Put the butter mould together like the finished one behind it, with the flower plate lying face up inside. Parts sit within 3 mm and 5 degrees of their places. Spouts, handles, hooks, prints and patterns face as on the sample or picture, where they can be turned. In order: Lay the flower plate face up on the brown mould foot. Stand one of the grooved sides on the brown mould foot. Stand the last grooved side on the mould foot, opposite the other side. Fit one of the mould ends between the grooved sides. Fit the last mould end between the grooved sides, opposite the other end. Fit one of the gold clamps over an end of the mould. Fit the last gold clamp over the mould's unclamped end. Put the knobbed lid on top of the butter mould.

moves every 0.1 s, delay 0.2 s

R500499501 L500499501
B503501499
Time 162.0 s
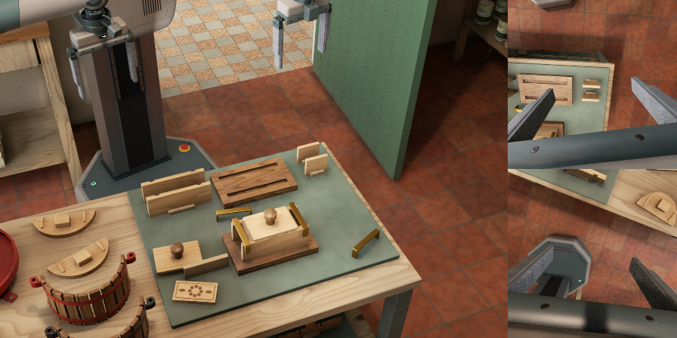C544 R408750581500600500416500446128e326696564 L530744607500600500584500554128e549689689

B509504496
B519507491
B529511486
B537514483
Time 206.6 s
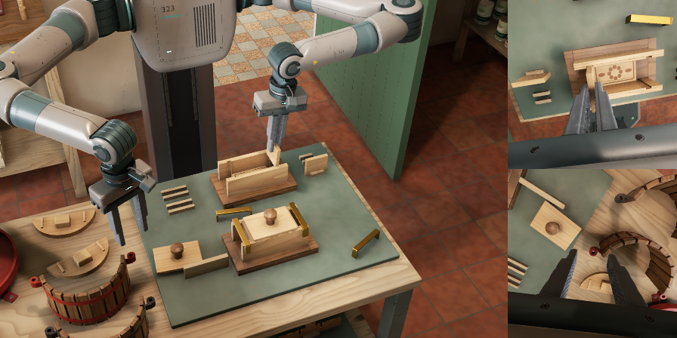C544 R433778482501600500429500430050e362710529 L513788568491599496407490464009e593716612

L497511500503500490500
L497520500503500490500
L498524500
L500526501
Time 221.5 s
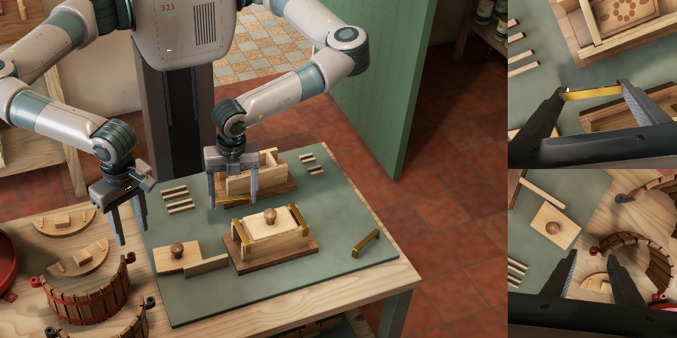C544 R433778482501600500429500430050e362710529 L487801532500600500599500513091e556719579

L493470537499556497500
L493476539499559497500e506485505
L493487539499560497500e508492505
L494497538499558498500e506496504
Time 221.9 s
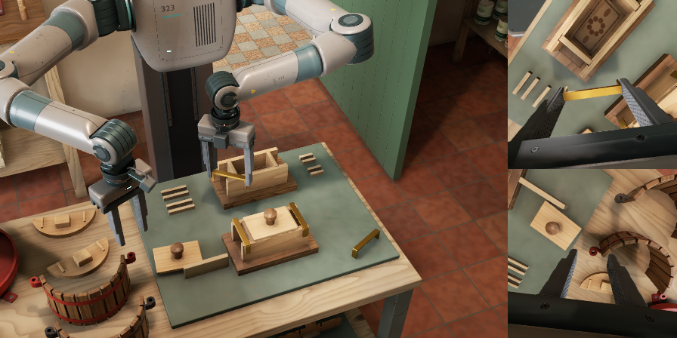C544 R433778482501600500429500430050e362710529 L485790542503600498591496459091e558711581

L494507532499548498500
L496511523499535499500
L497509514500520500500
hold
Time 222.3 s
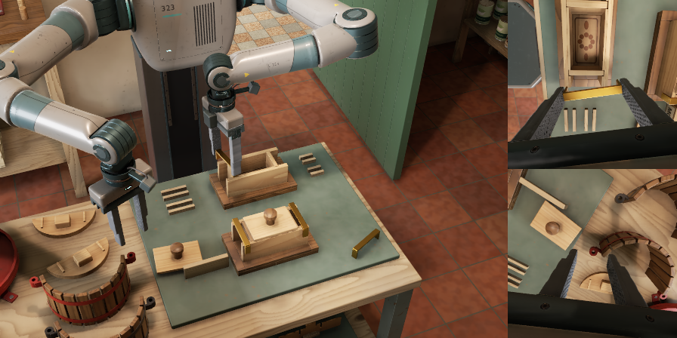C544 R433778482501600500429500430050e362710529 L482789554503600494548493412091e560709583

hold
hold
hold
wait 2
L502498501
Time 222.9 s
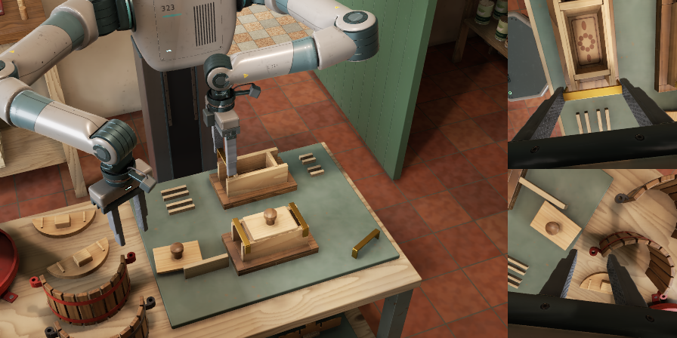C544 R433778482501600500429500430050e362710529 L481791556502600494537493407091e561710583

hold
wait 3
L501501501
L501503501
L501505501
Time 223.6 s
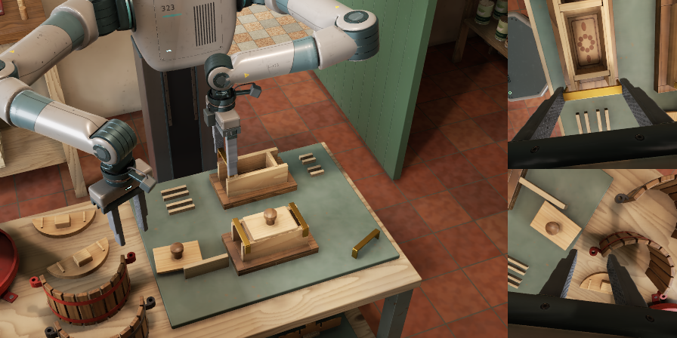C544 R433778482501600500429500430050e362710529 L482791556502600494537493407091e561710583

L501506500
L501505499
L501504499
L501504499
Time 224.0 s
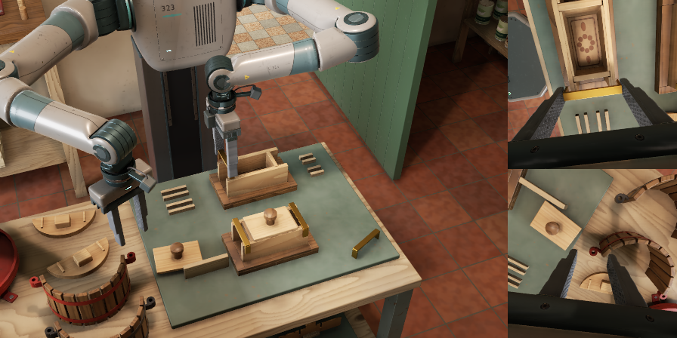C544 R433778482501600500429500430050e362710529 L482792556502600494537493407091e561712583

L501505500500500501500
L501508501503500502500
L501509502506500503500
L500507502
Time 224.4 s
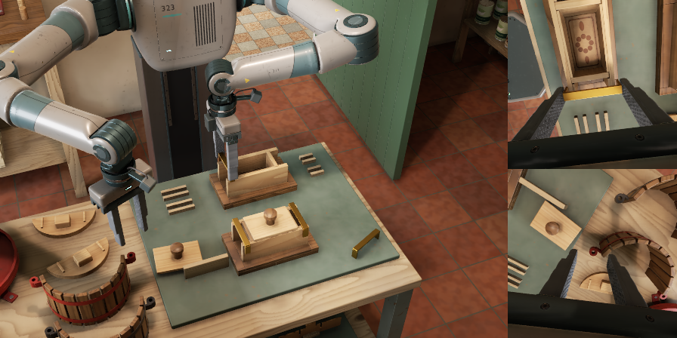C544 R433778482501600500429500430050e362710529 L482794555502600494537494407091e561713583

hold
hold
hold
L499507506
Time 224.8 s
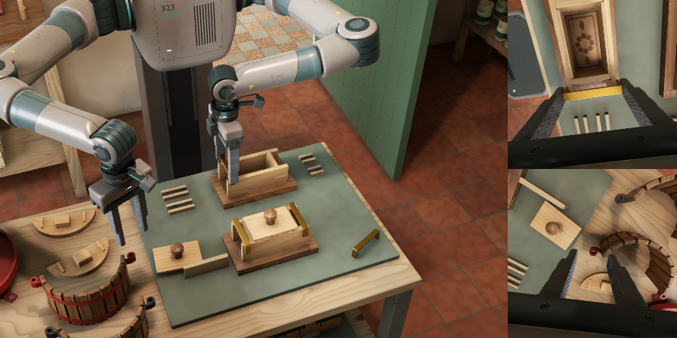C544 R433778482501600500429500430050e362710529 L483796555500600498537499407091e562715583

L499510507502500501500
L499512507
L499512505
L499512504
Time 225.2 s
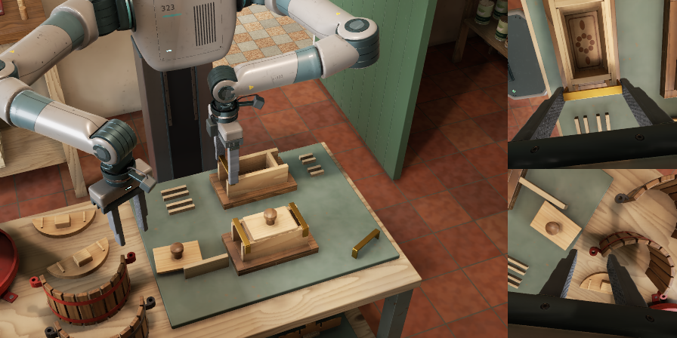C544 R433778482501600500429500430050e362710529 L482797555500600498537499407091e562716583

L499512504
hold
L500507504
L500507503
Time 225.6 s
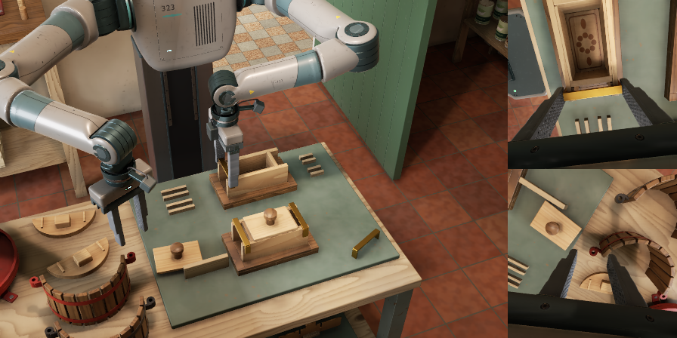C544 R433778482501600500429500430050e362710529 L482799556499600499537500407091e562718583

L501506501
L501504501
L501501501
hold
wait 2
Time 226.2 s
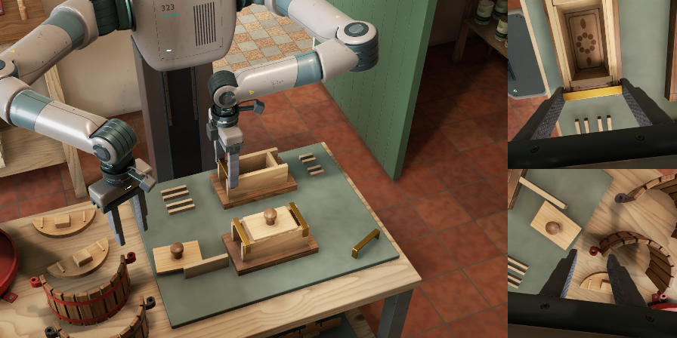C544 R433778482501600500429500430050e362710529 L482799555499600500537500407091e562718583

hold
L500504504
L500507506
L499507506500501500500
L500507505
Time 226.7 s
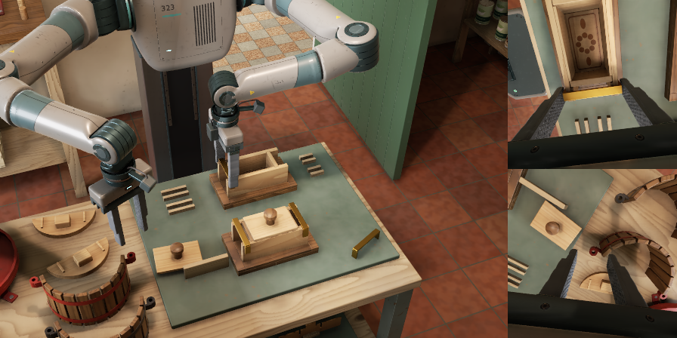C544 R433778482501600500429500430050e362710529 L482799555499600500537500407091e562718583

L501507503
L501506501
L501504501
L501501501
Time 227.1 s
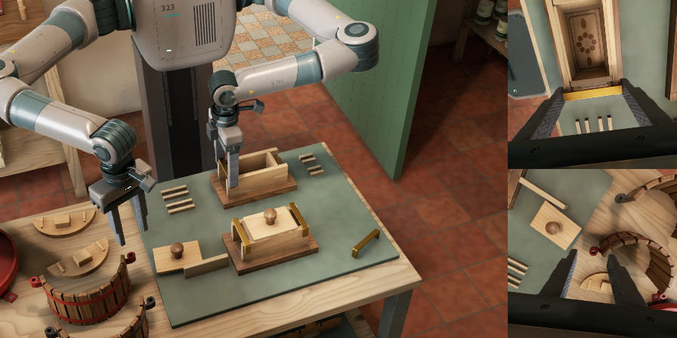C544 R433778482501600500429500430050e362710529 L482799556499600499537500407091e562718583

hold
L501500502
hold
hold
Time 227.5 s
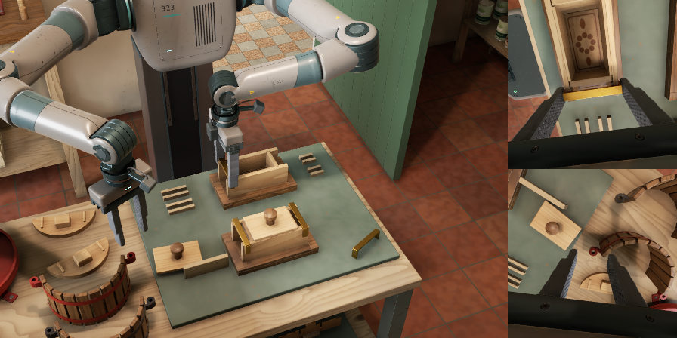C544 R433778482501600500429500430050e362710529 L482799555499600499536500407091e562718583

L501501502500500500514
hold
hold
hold
L500496501
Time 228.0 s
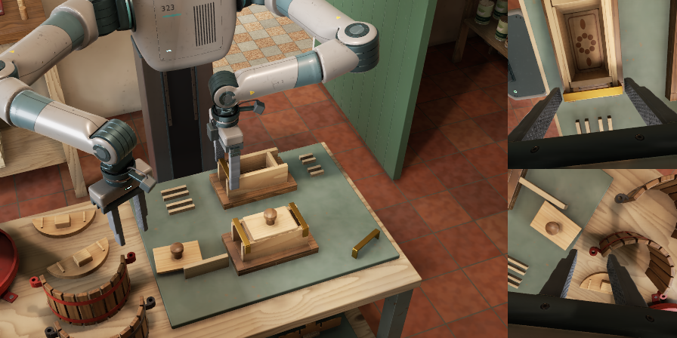C544 R433778482501600500429500430050e362710529 L482800556499600499536500407105e563719583

L500490501
L500483501
L501480501
L503479499500501500500
L509482497500503500500e504486504
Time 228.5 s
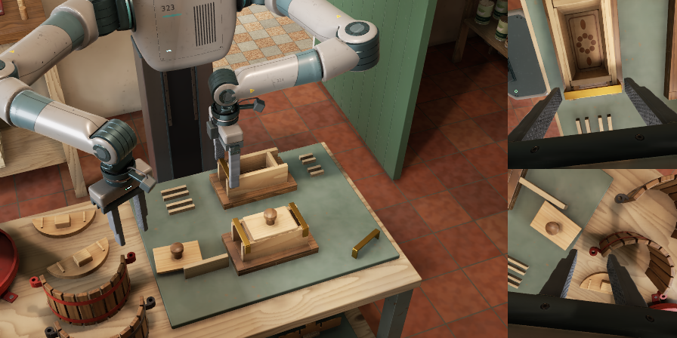C544 R433778482501600500429500430050e362710529 L482797556499600500536500407105e563717583

L518484492500506500505e511489508
L528487486500510500500
L538489479500514500500
L547491474500518500500
